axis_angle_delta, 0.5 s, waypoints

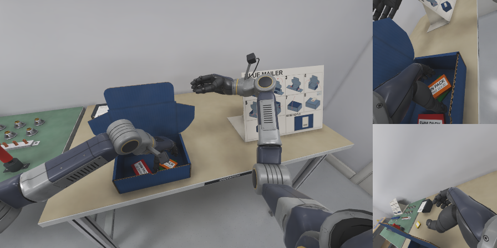R 642 -202 1100, 0 98 -21, 100 -1 -1, 45, tips 15 17 125, 21 77 125, 4 77 125, -12 77 122, -27 80 109. L 491 -43 888, 0 0 -100, -64 77 0, 88, tips 15 5 125, 21 -98 126, 4 -98 126, -13 -98 122, -27 -96 106. Base. Camera 118 -23 1362, 75 -20 -63, -26 -97 0

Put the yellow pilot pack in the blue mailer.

right position: 0.0 0.0 0.0; gripper: 4.5; thumb: 0.0 0.0 0.0; index: 0.0 0.0 0.0; middle: 0.0 -0.1 0.0; little: 0.0 0.0 0.0
left position: 0.0 -0.2 4.5; gripper: 8.8; thumb: 0.0 0.0 0.0; index: 0.0 0.0 0.0; middle: 0.0 0.0 0.0; ring: 0.0 0.0 0.0; little: -0.1 -0.2 -0.1
base: 0.0 0.0 0.0
